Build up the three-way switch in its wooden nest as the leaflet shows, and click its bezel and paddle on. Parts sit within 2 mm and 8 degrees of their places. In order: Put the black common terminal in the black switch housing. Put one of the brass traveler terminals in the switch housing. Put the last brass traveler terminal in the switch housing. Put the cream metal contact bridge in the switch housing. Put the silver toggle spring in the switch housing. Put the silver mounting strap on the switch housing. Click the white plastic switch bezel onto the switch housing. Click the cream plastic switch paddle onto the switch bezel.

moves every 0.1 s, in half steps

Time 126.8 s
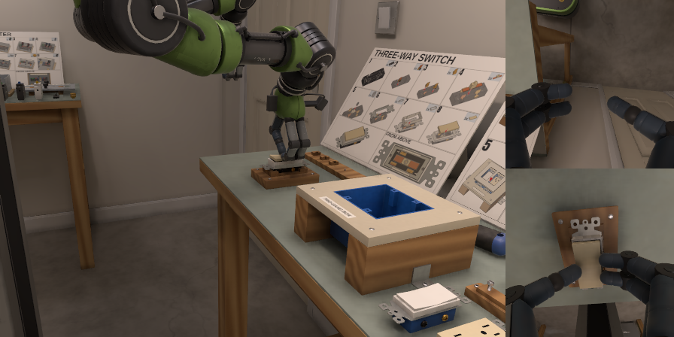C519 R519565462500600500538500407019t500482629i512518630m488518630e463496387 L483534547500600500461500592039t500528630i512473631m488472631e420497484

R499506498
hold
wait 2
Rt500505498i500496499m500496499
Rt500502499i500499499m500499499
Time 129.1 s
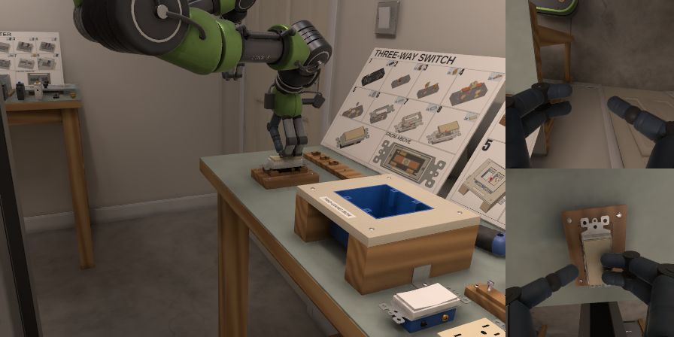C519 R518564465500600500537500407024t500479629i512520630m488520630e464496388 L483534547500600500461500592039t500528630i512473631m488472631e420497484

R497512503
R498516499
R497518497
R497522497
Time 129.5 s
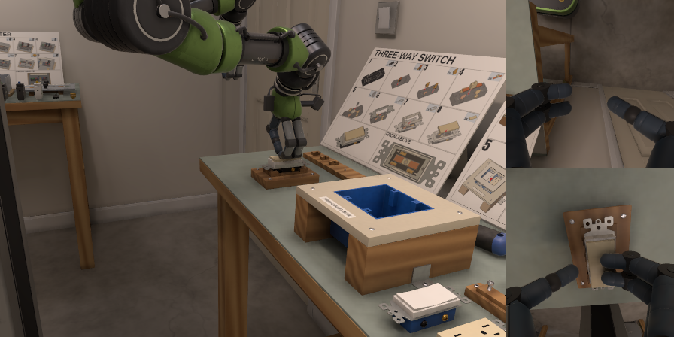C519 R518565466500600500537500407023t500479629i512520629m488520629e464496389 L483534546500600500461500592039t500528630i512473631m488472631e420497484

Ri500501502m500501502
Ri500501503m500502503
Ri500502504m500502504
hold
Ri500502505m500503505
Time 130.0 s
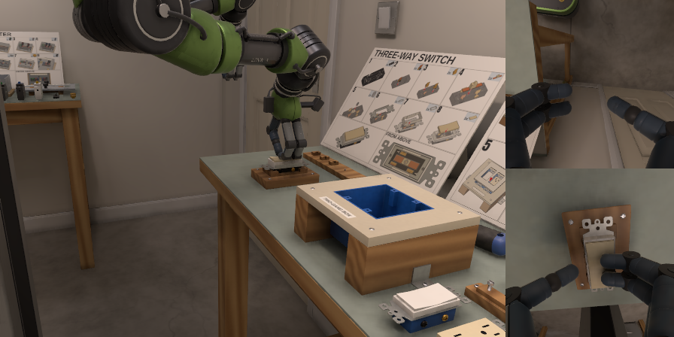C519 R518566466500600500537500407023t500479629i512520628m488520628e464495389 L483534546500600500461500592039t500528630i512473631m488472631e420497484

L500498500
Ri500503506m500503506
Rm500503506
R496516499i500503506
R497502497m500504506
R497486497
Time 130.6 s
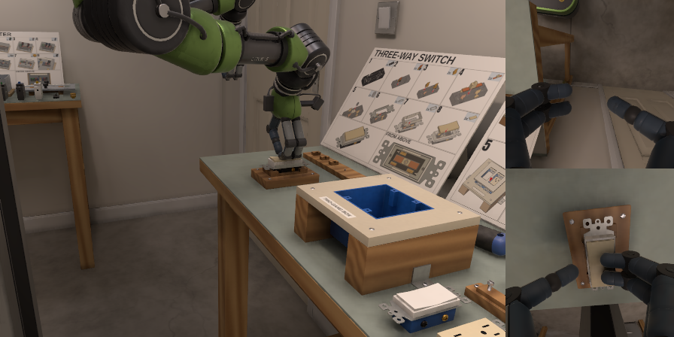C519 R518565466500600500537500407023t500479629i512520630m488520630e464496389 L483534546500600500461500592039t500528630i512473631m488472631e420497484

R497468495i500504505
R497452487
R498438470i500501500m500501500
R497432451500500500500i500498497m500498497
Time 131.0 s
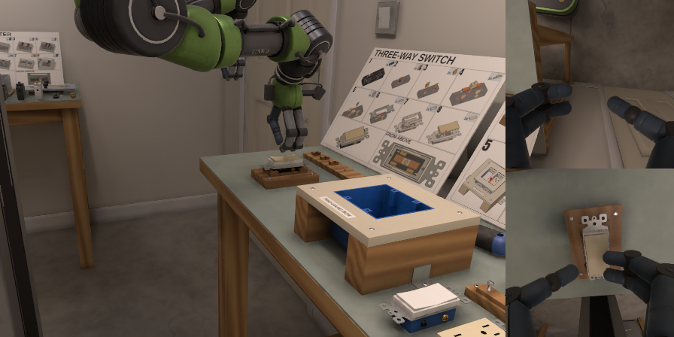C519 R518558464500600500537500407026t500479629i512523634m488523634e463496387 L484534547500600499461500592039t500528630i512473631m488472631e420497484

R495432436i500497496m500498496
R496436426m500498497
R497438422
R497440420
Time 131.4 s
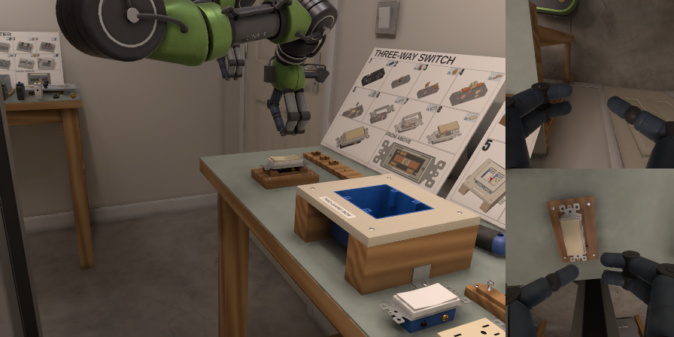C519 R517548453500600501537501407024t500479629i512520631m488520631e458497381 L483534547500600500461500592039t500528630i512473631m488472631e420497484

R497438420
R497442422
R498456441
hold
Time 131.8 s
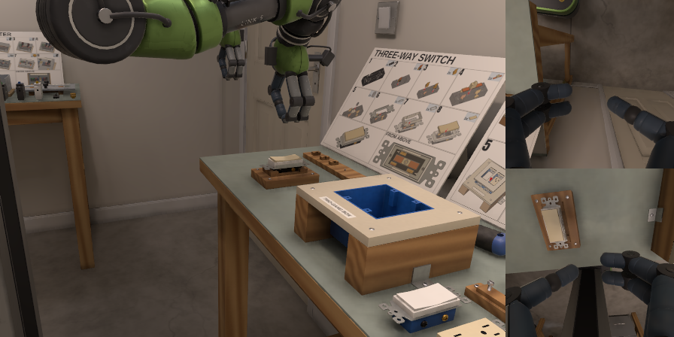C519 R517540443500600501537501407024t500479629i512520631m488520631e453497377 L484534547500600500461500592039t500528630i512473631m488472631e420497484

hold
hold
hold
hold
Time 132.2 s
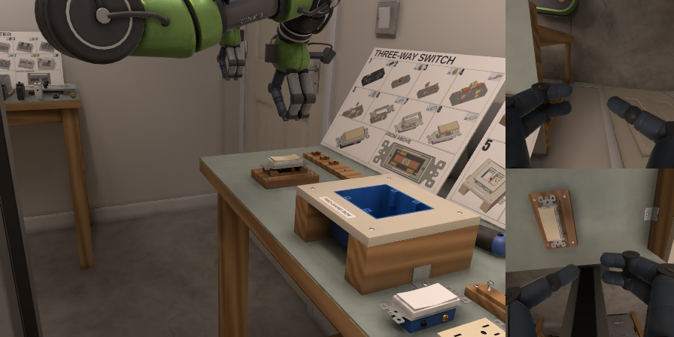C519 R517539441500600500537500407024t500479629i512520631m488520631e453497377 L484534547500600500461500592039t500528630i512473631m488472631e420497484

hold
hold
hold
hold
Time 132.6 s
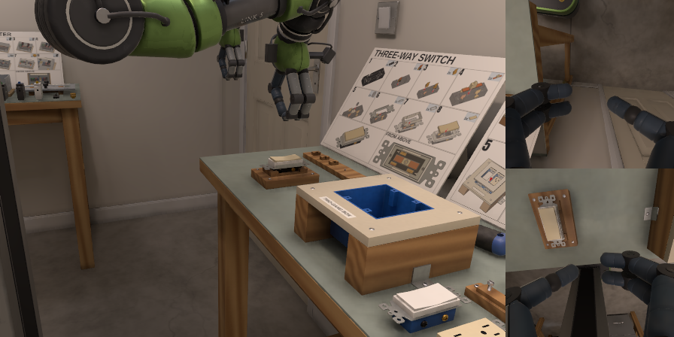C519 R517539441500600500537500407024t500479629i512520631m488520631e453497377 L483534547500600500461500592039t500528630i512473631m488472631e420497484

hold
hold
hold
hold
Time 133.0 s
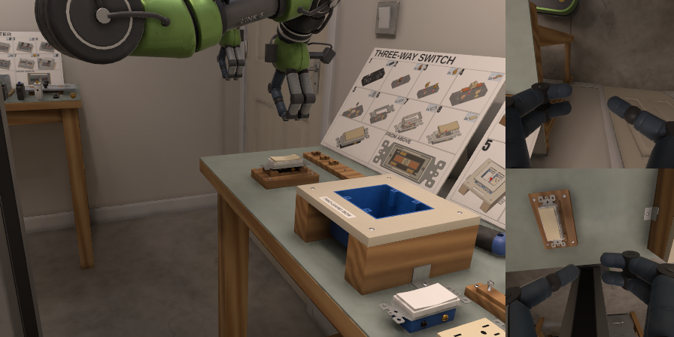C519 R517539441500600500537500407024t500479629i512520631m488520631e453497377 L483534547500600500461500592039t500528630i512473631m488472631e420497484

done
